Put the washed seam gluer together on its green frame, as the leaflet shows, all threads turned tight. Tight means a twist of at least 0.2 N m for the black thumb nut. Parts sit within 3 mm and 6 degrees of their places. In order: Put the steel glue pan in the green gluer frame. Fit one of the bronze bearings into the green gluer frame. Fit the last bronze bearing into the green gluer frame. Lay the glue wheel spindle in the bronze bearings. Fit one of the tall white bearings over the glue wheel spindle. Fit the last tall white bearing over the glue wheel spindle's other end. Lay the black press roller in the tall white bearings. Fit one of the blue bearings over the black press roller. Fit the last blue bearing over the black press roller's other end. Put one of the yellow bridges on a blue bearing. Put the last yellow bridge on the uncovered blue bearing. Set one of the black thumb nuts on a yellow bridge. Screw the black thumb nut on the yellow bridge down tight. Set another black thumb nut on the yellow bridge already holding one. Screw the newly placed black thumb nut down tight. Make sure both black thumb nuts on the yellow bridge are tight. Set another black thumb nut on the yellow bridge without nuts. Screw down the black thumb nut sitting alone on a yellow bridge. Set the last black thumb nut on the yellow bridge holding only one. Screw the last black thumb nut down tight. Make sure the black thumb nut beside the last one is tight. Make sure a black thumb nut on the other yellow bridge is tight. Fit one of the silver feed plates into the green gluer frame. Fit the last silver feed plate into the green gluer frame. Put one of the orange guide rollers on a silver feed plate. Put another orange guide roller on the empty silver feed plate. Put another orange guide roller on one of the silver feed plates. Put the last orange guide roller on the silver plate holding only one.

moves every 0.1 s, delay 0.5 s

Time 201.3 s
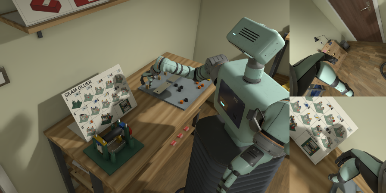C538 R507707551499600500423499564033t513516605i518563605m503562605e591696559 L555629332500600500584500555081t513510603i518411604m503410605e636619318

R545510530500519499500
R544510530500519499500
R544511530500518499500
R544511530500518499500
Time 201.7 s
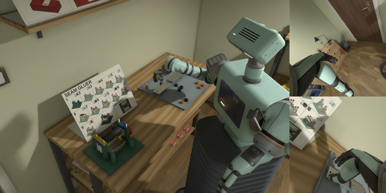C538 R526712564499600500443499582033t513516605i518563605m503562605e610697555 L556629332500600500584500555081t513510603i518411604m503410605e636619318

R544510530501518500500
R543509530501518500500
R543509529500517499500
R543510529500517499500e517493490
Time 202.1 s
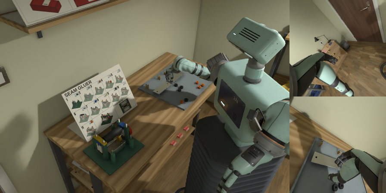C538 R546716577500600500468500595033t513516605i518563605m503562605e625696548 L556629332500600500584500555081t513510603i518411604m503410605e636619318

R542510529501518500500e514494491
R542509529501518500500
R543509529500518499500
R542509529500517499500
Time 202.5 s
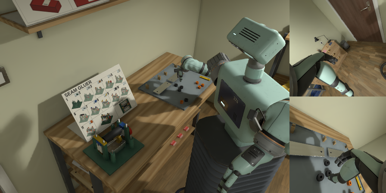C538 R565721591500600500495500600033t513516605i518563605m503562605e636694541 L556629332500600500584500555081t513510603i518411604m503410605e636619318

R542509528501517500500
R541509528501517500500
R539509527500517499500
R536508525500515499500
